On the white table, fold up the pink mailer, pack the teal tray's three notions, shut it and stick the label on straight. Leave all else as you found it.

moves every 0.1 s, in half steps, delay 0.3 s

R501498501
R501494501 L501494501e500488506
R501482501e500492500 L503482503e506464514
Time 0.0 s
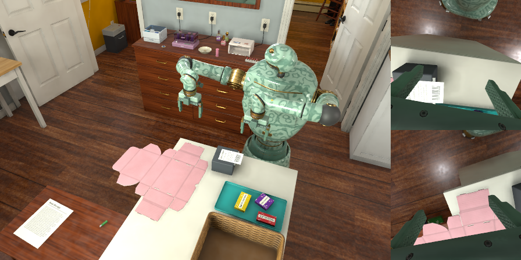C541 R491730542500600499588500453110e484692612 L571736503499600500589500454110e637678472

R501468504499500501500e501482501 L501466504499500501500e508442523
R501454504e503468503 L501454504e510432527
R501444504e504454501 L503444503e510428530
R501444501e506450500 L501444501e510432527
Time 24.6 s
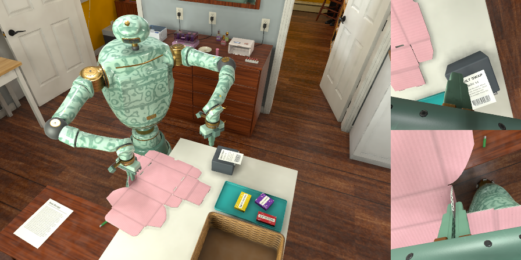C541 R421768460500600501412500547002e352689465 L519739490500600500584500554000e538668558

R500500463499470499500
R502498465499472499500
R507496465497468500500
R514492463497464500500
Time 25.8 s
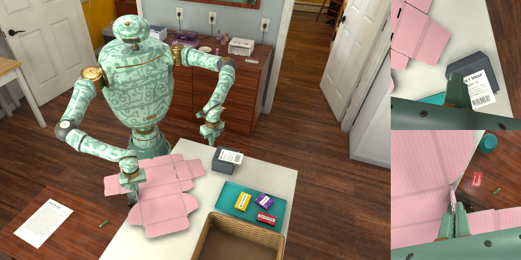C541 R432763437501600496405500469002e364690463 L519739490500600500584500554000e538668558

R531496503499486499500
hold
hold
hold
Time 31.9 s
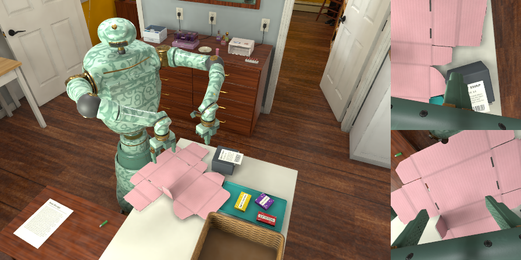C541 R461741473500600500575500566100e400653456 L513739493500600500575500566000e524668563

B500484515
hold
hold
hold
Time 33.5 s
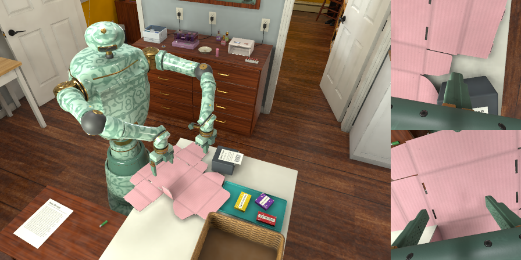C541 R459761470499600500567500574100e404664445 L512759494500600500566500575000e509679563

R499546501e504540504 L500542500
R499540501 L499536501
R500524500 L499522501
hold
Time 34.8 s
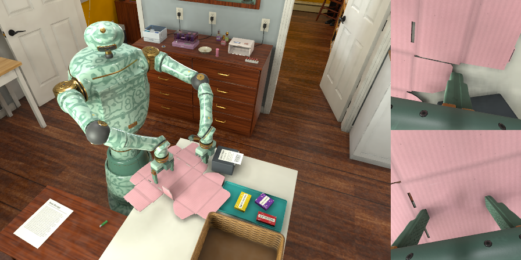C541 R459774471501600500567499575099e405678445 L512775493501600500566500575000e505691559

L482468476472500525500
L475468469472500525500
L465474456474500522500
L458486449482500515500
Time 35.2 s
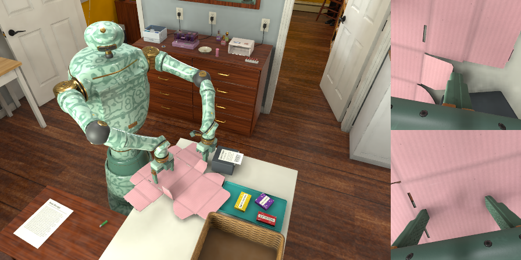C541 R459774471501600500567499574099e405678445 L511769492491599490566514574000e508689565

L458496449490500510500e489506472
L459510450e483504460
L464522454
L471530462
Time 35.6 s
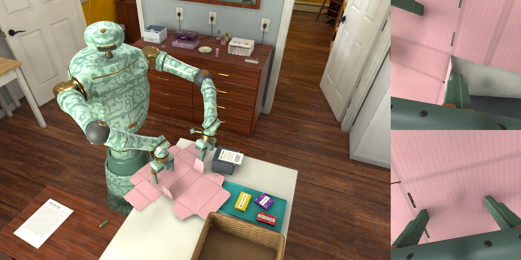C541 R459774471501600500567499574099e405678445 L504763485477594474562535570000e509692568

L479534473
L486532480
L492524489
L496518493
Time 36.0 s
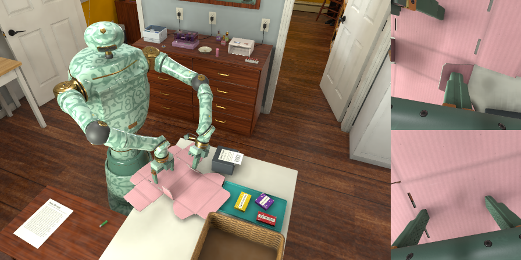C541 R459774471501600500567499574099e405678445 L496767476475593472562537569000e505694559

hold
hold
hold
L507486504
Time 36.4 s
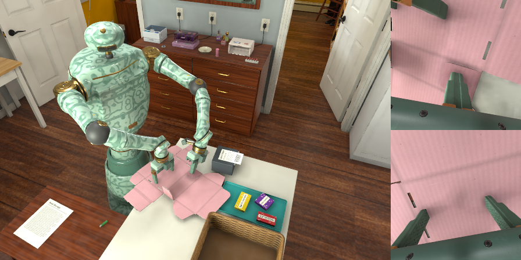C541 R459774471501600500567499574099e405678445 L494772473475593472562537569000e502697556

L514470511
L527460524
L532466536
L538478541
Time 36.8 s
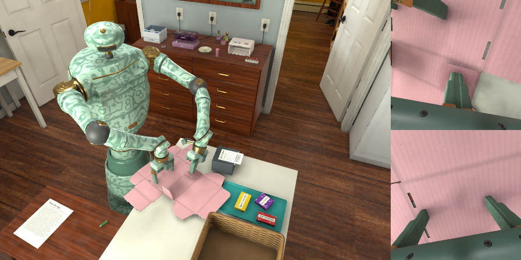C541 R459774471501600500567499574099e405678445 L495770474475593472562537569000e502697556

L536492546501500499500
L515496558509500492500
L488496576517500486500
L461498592523500483500e521454544
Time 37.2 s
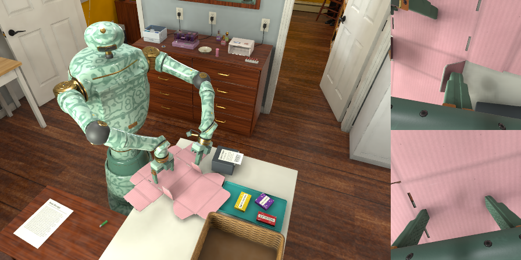C541 R459774471501600500567499574099e405678445 L501764481475593472562537569000e508693564

L444504603523500483500
L433510603523500483500
L429512601521500485500
L430514594517500486500
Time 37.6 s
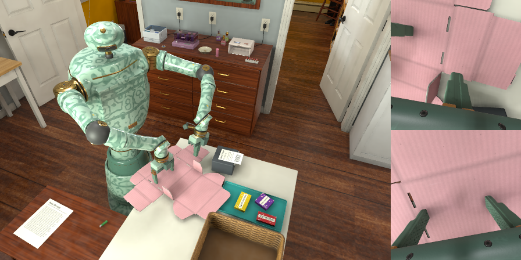C541 R459774471501600500567499574099e405678445 L497763498485597482565523573000e512687574

L437516584516500487500
L454526562511500492500
L471536537509500494500
L487542515
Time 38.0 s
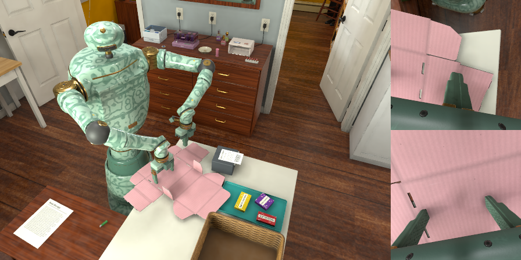C541 R459774471501600500567499574099e405678445 L483766519497600494566507575000e514681580

L497540506
L500526500
hold
hold
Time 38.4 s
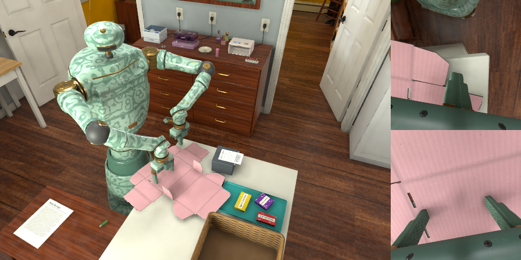C541 R459774471501600500567499574099e405678445 L478773526501600499566500575000e514684579

hold
hold
L503502497
L504502496
L504502496
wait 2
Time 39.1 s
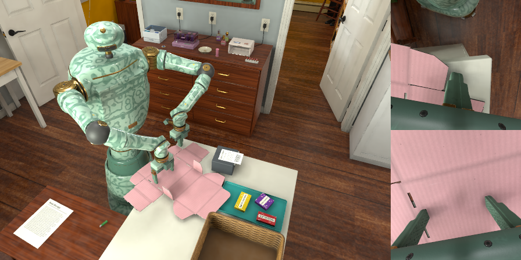C541 R459774471501600500567499574099e405678445 L478775526500600499566500575000e513687579

L503500494501498501500
L500498492
L494498486500498500500
L492498486
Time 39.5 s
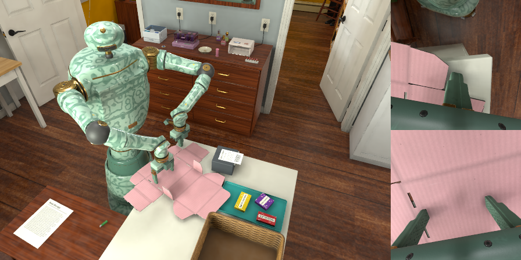C541 R459774471501600500567499574099e405678445 L478775526500600500566500575000e513687579

L493488490496500504500
L493476490490500510500
L490470487482500515500
L487470484476500521500
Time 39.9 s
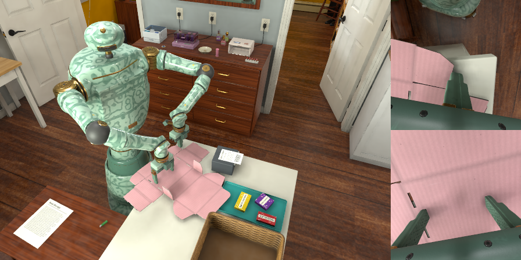C541 R459774471501600500567499574099e405678445 L477775524500600500565500576000e513686577

L482468476472500525500
L475468469472500525500
L465476456474500522500
L458488446480500517500
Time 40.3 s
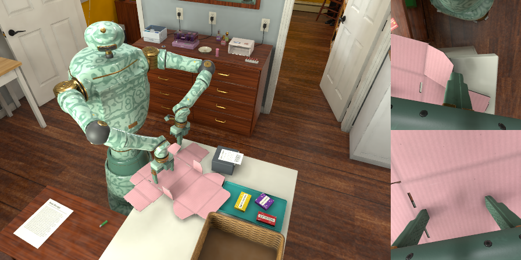C541 R459774471501600500567499575099e405678445 L476768522489599487564517575000e515685585

L458502443490500510500
L462510450
L465522456
L469530463
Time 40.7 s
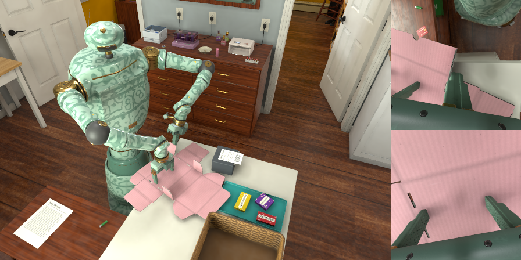C541 R459774471501600500567499575099e405678445 L468764514476593472561537570000e515688589

L478532472
R497522500 L486532480e489518474
L493526487e493512484
L497518494
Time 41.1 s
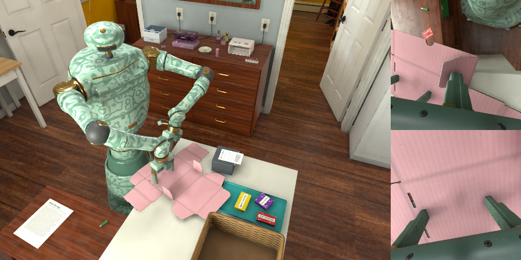C541 R459774471501600500567499575099e405678445 L461768505476593472560537570000e512692579

hold
L501504499
hold
hold
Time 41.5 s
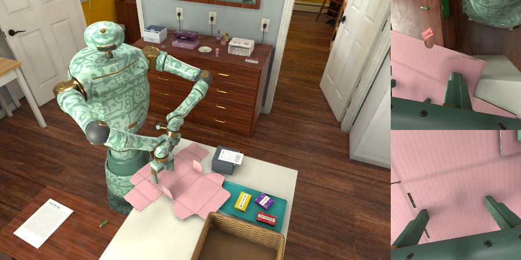C541 R459774471501600500567499575099e405678445 L459773503476593472560537570000e510695575

R497524500 L506486506
R497526500 L513468513
L524460524
L532466533
L538480541
L542492543501500499530
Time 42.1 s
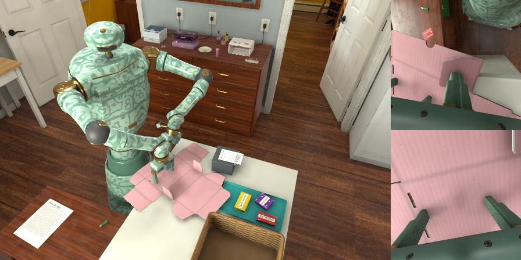C541 R459774471501600500567499575099e405678445 L460769505476593471560538570000e511693577

L561494539511500492500
L579494529523500483540
L599500515528500478540
L609510502530500476540
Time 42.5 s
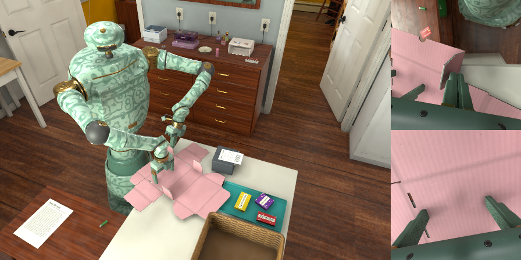C541 R459774471501600500567499575099e405678445 L469764514477593472561536571029e515687589

L603518488527500479534
L588526478521500482500
L557534481513500487500
L530540487506500494500
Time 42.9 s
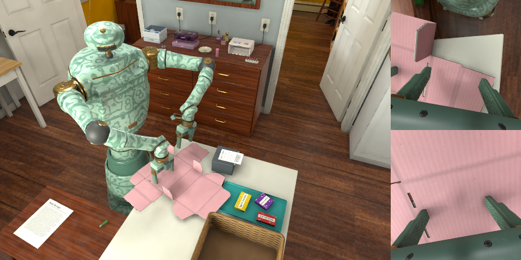C541 R459774471501600500567499575099e405678445 L487764517490599488564516575096e515682586

L511540494
L506536497
L501522499
L500508497500500500489
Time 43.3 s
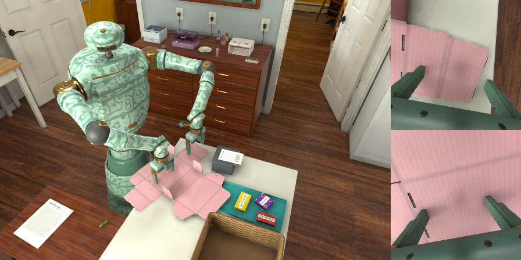C541 R459774471501600500567499575099e405678445 L499771514498600498565502576104e514684578

L497508494
L494508491
hold
hold
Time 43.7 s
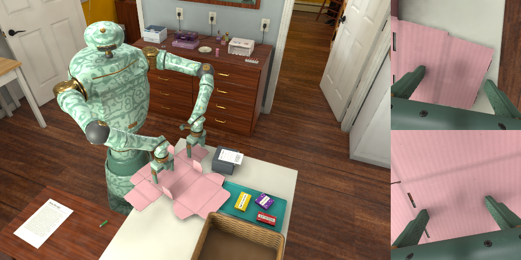C541 R459774471501600500567499575099e405678445 L499775513498600498565503576096e513686577

hold
hold
L496504493504500496500
L496502493510500493500
L496500493513500490500
